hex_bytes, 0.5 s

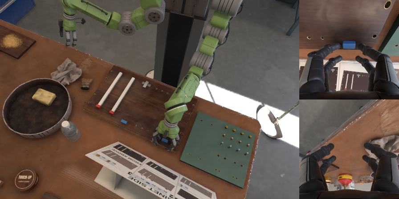R -447 969 942, -30 94 -16, 50 1 -87, 72, tips 18 -44 146, 18 44 146, -18 44 146, -18 -44 146. L 95 1024 347, -12 96 -27, 90 0 -43, 42, tips 18 28 146, 18 -30 146, -18 -26 146, -18 26 146. Base. Camera 1064, 2 87 50, 100 -3 0

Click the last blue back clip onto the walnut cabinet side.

8008008008008008006C78008008008008008008008008008008008007CE7FE751800800800B4F800800800800813800800800800800800800800800800
